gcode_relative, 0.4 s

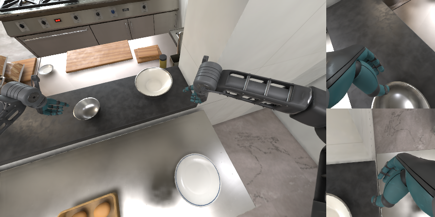R 558 -133 322, 41 49 -77, -11 -81 -58, 44, tips 15 17 124, 21 76 125, 4 76 125, -12 76 122. L 521 550 244, 31 -32 -90, 17 -91 38, 35, tips 15 -22 124, 21 -72 126, 4 -72 125, -13 -73 121. Base. Head 0 63. Camera 223 0 811, 45 0 -89, 0 -100 0

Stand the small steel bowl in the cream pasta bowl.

T1 G91 G1 X-0.5 Y0.2 Z-1.0
T2 G91 G1 X-0.8 Y0.8 Z-5.5 A0.0 B0.0 C0.4 S35.5
